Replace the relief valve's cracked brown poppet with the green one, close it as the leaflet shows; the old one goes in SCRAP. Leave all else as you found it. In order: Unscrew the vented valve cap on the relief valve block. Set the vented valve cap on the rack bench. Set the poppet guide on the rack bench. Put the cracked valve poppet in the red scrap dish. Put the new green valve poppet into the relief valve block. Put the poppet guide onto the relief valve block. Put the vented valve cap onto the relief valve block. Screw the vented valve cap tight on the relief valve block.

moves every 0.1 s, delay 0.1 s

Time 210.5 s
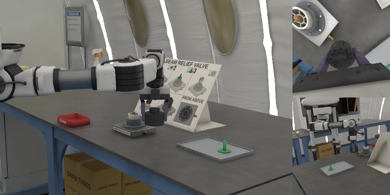C510 R512594648500600500600500495071e487542560

R509526487499519500500
R504523494500517500500
R501521498500513500500
R500516500500507500500
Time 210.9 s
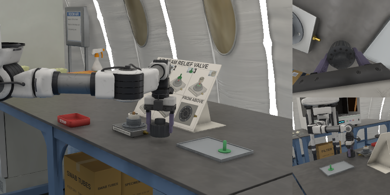C510 R515604643500600500595500470071e487546557

R500513500
R500507500
hold
R500501500
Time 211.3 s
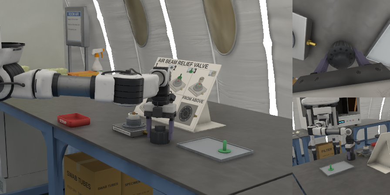C510 R515608643500600500594500466071e487548557

hold
R500501500500500500515
hold
hold
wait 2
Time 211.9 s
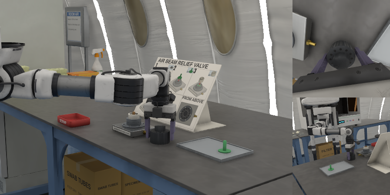C510 R515608643500600500594500466086e487548557

hold
R500497500
R500485500
R500472501500500500474
R497465505502501499500
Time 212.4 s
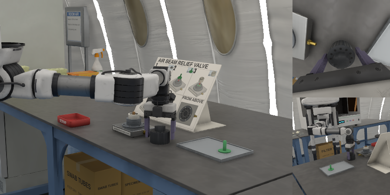C510 R515604643500600500594500466086e487545557

R492466511504503498500
R485474520507506496500
R479482528511508494500
R476488534513509493500
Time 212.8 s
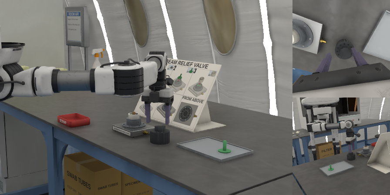C510 R510592649505600507592499461060e487541557

R475490535514510493500
R474491536514510493500
R474491536514510493500e501506510
R474490536514509492500e500504513
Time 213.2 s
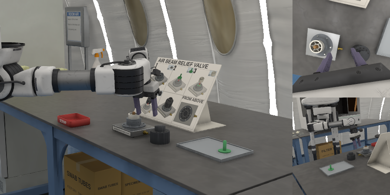C510 R501588663517595524585498448060e487541560

R475490534514509493500e500501516
R480492528511508494500e500500515
R485492521509506496500
R491497511505503498500
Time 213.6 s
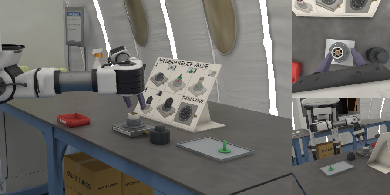C510 R492584676530588537578499438060e487542566

R497499504502501499500
hold
hold
R502513500
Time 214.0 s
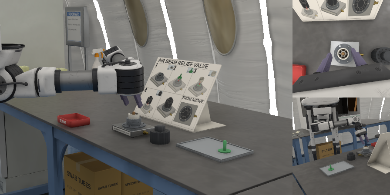C510 R490583678532586539577500436060e487542567

R503525500
R503528500
R501520500500500500471
R500511499
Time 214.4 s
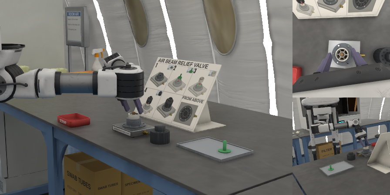C510 R491592678532586539577500436060e487546567

hold
R500501500
hold
hold
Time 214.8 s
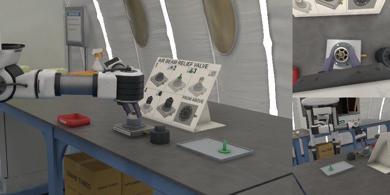C510 R491594678532586539577500436042e487547566

hold
hold
R500489500
R500476500
R500468501
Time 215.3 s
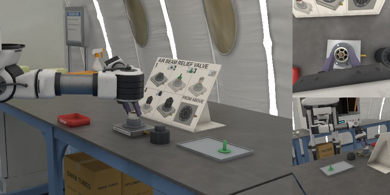C510 R491590678532586539577500436042e487545566

R498470503
R490479512500497500500
R481491521500495500500
R471506532500492500500
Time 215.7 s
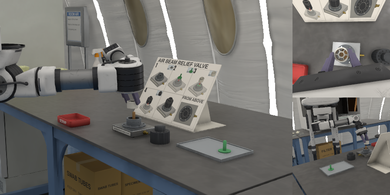C510 R487581683531586540579500439042e487540571

R465517538500491500500
R462523541500490500500
R462525540500490500500
R465529537501490500500
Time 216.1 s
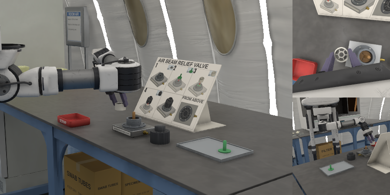C510 R473589699525587543587500450042e484544587

R470534532501491500500
R481535520
R491532509
R498524501
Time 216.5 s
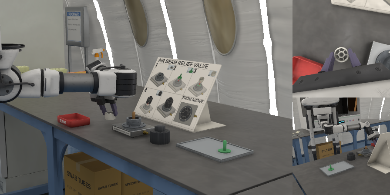C510 R464603708522586546590500457042e481551596

R500515500
R501507499
hold
hold
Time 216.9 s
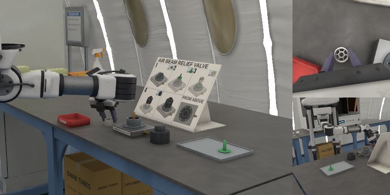C510 R464606708522586546590500457042e481553596

R500501500499499500516
hold
R500501500500500500500
hold
hold
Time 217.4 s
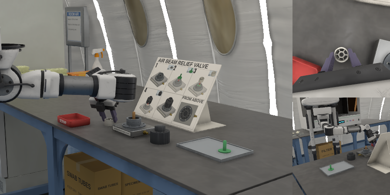C510 R464607708521586546591500458056e481553596

hold
R500493500
R500480500
R503469497500501500480
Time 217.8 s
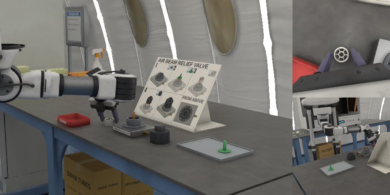C510 R464605708521586546591500458058e481551596

R509465491500502500500
R517470482500504500500
R526478472499507500500
R532486465499509500500
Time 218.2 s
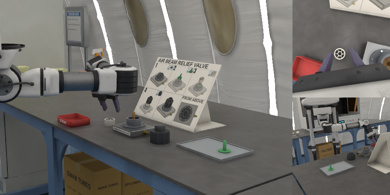C510 R469592703523586545589500454039e484545589

R534489463500509500500
R533490463500509500500
R533490463500509500500
R530491467500508500500
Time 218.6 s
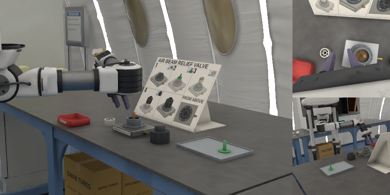C510 R482587688529586542582500443038e487543574

R524493474500507500500
R515496484
R507498493499502500500
hold
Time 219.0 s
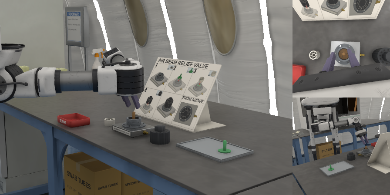C510 R491585678532586540577500437038e487542566

hold
hold
R500512500
R500522500
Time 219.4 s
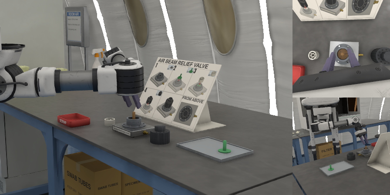C510 R491585678532586539577500436038e487542567

R499524500
R499517500500500500462
R500509500
R500504500
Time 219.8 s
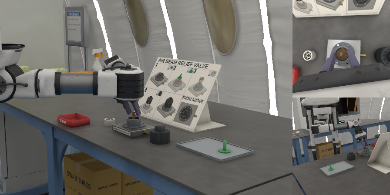C510 R491593678532586539577500436038e487546567

R500502500
hold
hold
hold
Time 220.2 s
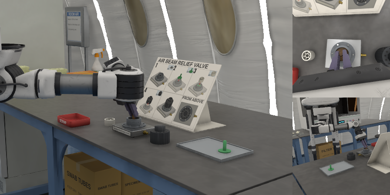C510 R491594678532586539577500436010e487546567

hold
R500488500
R499477501
R494470503500499500500
R487474507500497500500
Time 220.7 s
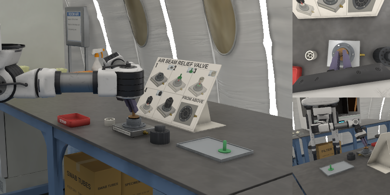C510 R490586678532586539577500436010e487543567

R473485515500494500500
R460497522500491500500
R451504525500489500500
R450506526500489500500
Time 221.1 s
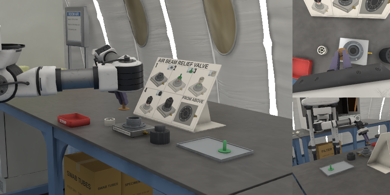C510 R475583687528586542584500446010e486540576

R450507526501489500500
R449507526501489500500
R449507526500488500500
R450506526500488500500
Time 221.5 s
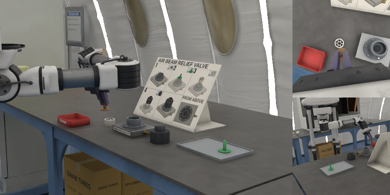C510 R455586698521586546592500460010e483541590

R450507526500489500500
R450507525500489500500
R450507525500489501500
R452507524501490501500
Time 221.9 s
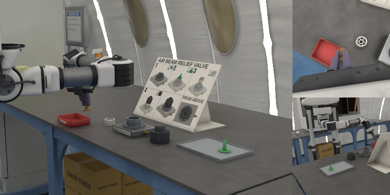C510 R434589708513586549597500475010e477543605

R463510519501492500500
R476513512500495500500
R489510505500497500500
hold
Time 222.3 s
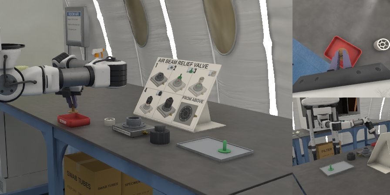C510 R423593714509586550598500483010e473545613

R500500500
hold
R500502500
R500510500
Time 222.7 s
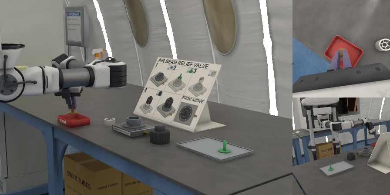C510 R423594714509586550599500483010e473545613

R500520500
R500522500
R500519500
R500513500
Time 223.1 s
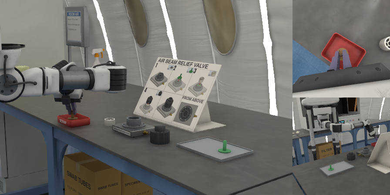C510 R423601714509586550599500483010e473549613

R500510500500500500515
R500506500
R500502500
hold
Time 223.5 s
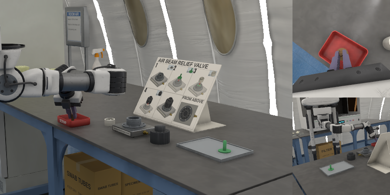C510 R423604714509586550599500483023e473551613

hold
hold
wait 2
R501485500
R504470498500501500512
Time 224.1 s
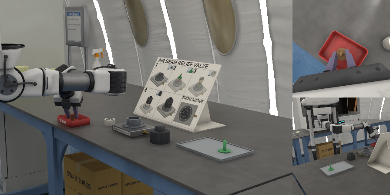C510 R423602714509586550599500483025e473550613

R515466489500504500500
R528474480500507500500
R541486473500509500500
R546494469500510500500
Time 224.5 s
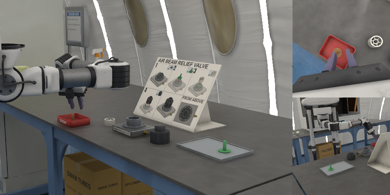C510 R433591707513586549597500475037e478544605

R548499467500511500500
R548500466500511500500
R548500466500511500500
R548499467500511500500
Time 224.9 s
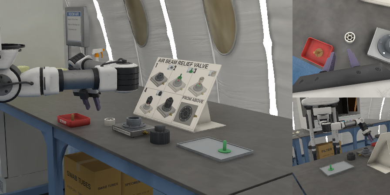C510 R453591693520586547592500460037e485544586

R548499467500511499500
R548499467500510499500
R548499467500510500500
R548499467500511500500
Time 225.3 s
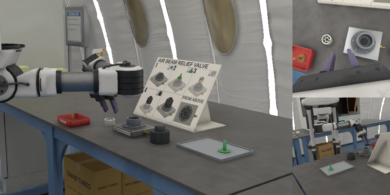C510 R472590679527585544585500447037e487544568

R548499466500511500500
R548499466500511499500
R548499467500511499500
R548499467500511500500
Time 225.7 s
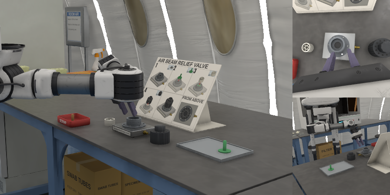C510 R492590665534585540576500435037e487544553

R548498467500511500500
R548498466500511500500
R548499466500511499500
R548499466500511499500
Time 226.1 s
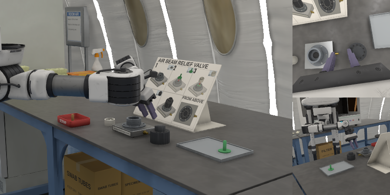C510 R511589651540585534565500424037e484545541

R548499467500511500500
R548499467500511500500
R548499466500511499500
R548499465500511499500
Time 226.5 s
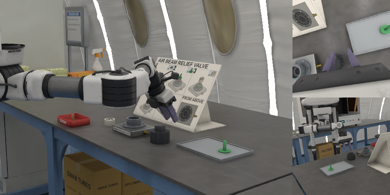C510 R531589637545585527552500415037e482545533

R547499466500510499500
R548499466500510500500
R548499466500511500500
R548499466500511499500
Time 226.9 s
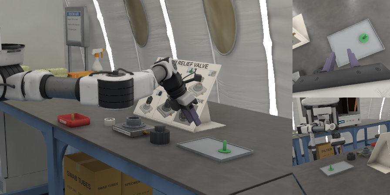C510 R550589622548585521539500408037e481545530

R547499466500511499500
R544501468500511499500
R532508477500508499500
R519516487500504499500
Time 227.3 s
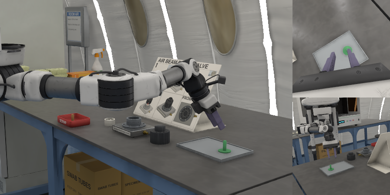C510 R567590609551585514526500403037e481545531

R508514495
hold
hold
hold
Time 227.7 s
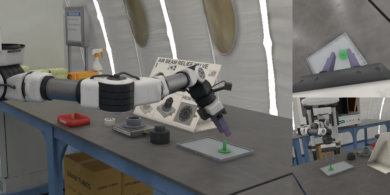C510 R569593608552584513525500403037e481547531

hold
R500513498500501500500
R500524497
R500527497
R500519499500500500462
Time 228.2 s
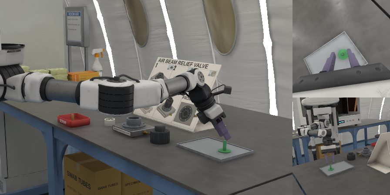C510 R569599607552584513524500403037e481551531

R500511500
R500505500
hold
hold
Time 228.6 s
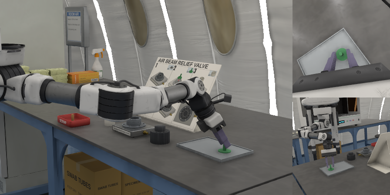C510 R569603607552584513524500403018e480552531

hold
hold
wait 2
R500487500
R499473501
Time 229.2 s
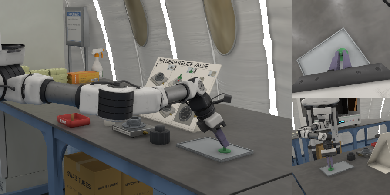C510 R569603607552584513524500403010e480552531

R495466505500499500500
R488469511500498500500
R475479522500494500500
R463488532500491501500
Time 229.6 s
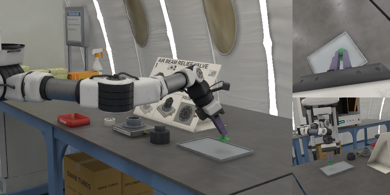C510 R566591610552584514526500403010e481545530

R456495538500490501500
R455496540500490500500
R455497540500489500500
R455497540500489501500
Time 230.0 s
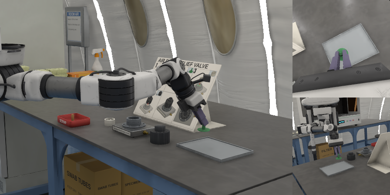C510 R549588626550584521539500408010e481544532

R454497540500489501500
R454496540500490500500
R454496540500490500500
R455497540500489501500
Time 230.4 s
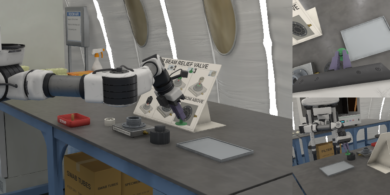C510 R530587643546584528553499415010e484543539

R455497540500489501500
R455496539501489500500
R454496539501489500500
R454496539500490500500
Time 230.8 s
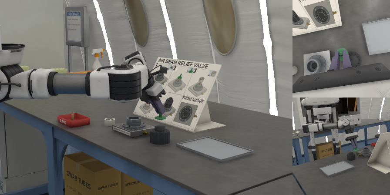C510 R512585659541584535565500424010e486542550

R455497540500490500500
R457498538500490500500
R468506528500492500500
R480514517500495500500
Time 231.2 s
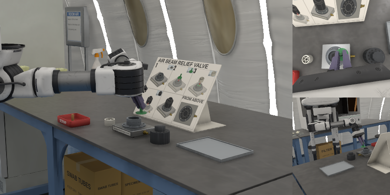C510 R494584675535584540575500434010e487541564

R491513507
hold
hold
hold
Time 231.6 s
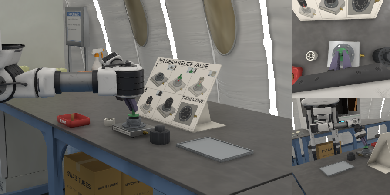C510 R491588678534584541577500436010e487543565

hold
R501501500
R501502500
R501504500
R500506500
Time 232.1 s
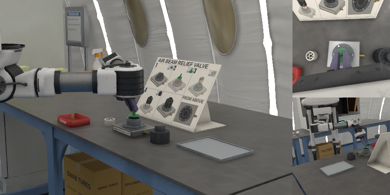C510 R491589678534584541577500436010e487544565

R500507500
R499506500
R500506500
R500506500
